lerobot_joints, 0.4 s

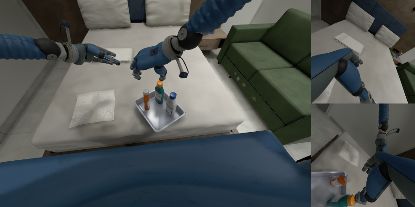R joints 139 15 28 123 -13 12 -65, 600 -36 296, 37 -4 -93, 24 97 5, 105, tips 26 10 198, 37 140 200, 7 141 200, -22 141 193. L joints 113 51 47 105 66 12 -58, 766 172 320, 11 -85 -51, -90 -30 31, 154, tips 26 17 196, 37 -167 199, 7 -168 200, -22 -169 194. Torso joints 129. Camera 92 -7 734, 58 -7 -81, -12 -99 0
{"right_j1.pos": 138.8, "right_j2.pos": 14.7, "right_j3.pos": 28.0, "right_j4.pos": 122.8, "right_j5.pos": -12.8, "right_j6.pos": 11.5, "right_j7.pos": -65.4, "right_grip.pos": 68, "right_thumb_x.pos": 25.9, "right_thumb_y.pos": 9.6, "right_thumb_z.pos": 198.2, "right_index_x.pos": 36.7, "right_index_y.pos": 140.3, "right_index_z.pos": 199.7, "right_middle_x.pos": 6.6, "right_middle_y.pos": 140.6, "right_middle_z.pos": 199.6, "right_ring_x.pos": -21.7, "right_ring_y.pos": 141.1, "right_ring_z.pos": 193.3, "left_j1.pos": 113.4, "left_j2.pos": 50.7, "left_j3.pos": 47.1, "left_j4.pos": 104.6, "left_j5.pos": 66.1, "left_j6.pos": 11.9, "left_j7.pos": -57.6, "left_grip.pos": 100, "left_thumb_x.pos": 26.4, "left_thumb_y.pos": 17.3, "left_thumb_z.pos": 196.4, "left_index_x.pos": 37.1, "left_index_y.pos": -167.0, "left_index_z.pos": 198.5, "left_middle_x.pos": 7.0, "left_middle_y.pos": -167.6, "left_middle_z.pos": 199.6, "left_ring_x.pos": -22.1, "left_ring_y.pos": -168.6, "left_ring_z.pos": 193.7, "t1.pos": 129.2}

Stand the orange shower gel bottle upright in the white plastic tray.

{"right_j1.pos": 140.6, "right_j2.pos": 16.1, "right_j3.pos": 27.7, "right_j4.pos": 121.8, "right_j5.pos": -13.1, "right_j6.pos": 8.3, "right_j7.pos": -65.2, "right_grip.pos": 68, "right_thumb_x.pos": 26.0, "right_thumb_y.pos": 9.6, "right_thumb_z.pos": 198.2, "right_index_x.pos": 36.7, "right_index_y.pos": 140.5, "right_index_z.pos": 199.7, "right_middle_x.pos": 6.7, "right_middle_y.pos": 140.8, "right_middle_z.pos": 199.7, "right_ring_x.pos": -21.9, "right_ring_y.pos": 140.3, "right_ring_z.pos": 194.1, "left_j1.pos": 113.4, "left_j2.pos": 50.7, "left_j3.pos": 47.2, "left_j4.pos": 104.7, "left_j5.pos": 66.0, "left_j6.pos": 12.0, "left_j7.pos": -57.5, "left_grip.pos": 100, "left_thumb_x.pos": 26.4, "left_thumb_y.pos": 17.3, "left_thumb_z.pos": 196.4, "left_index_x.pos": 37.1, "left_index_y.pos": -167.0, "left_index_z.pos": 198.5, "left_middle_x.pos": 7.0, "left_middle_y.pos": -167.6, "left_middle_z.pos": 199.6, "left_ring_x.pos": -22.1, "left_ring_y.pos": -168.6, "left_ring_z.pos": 193.7, "t1.pos": 129.2}
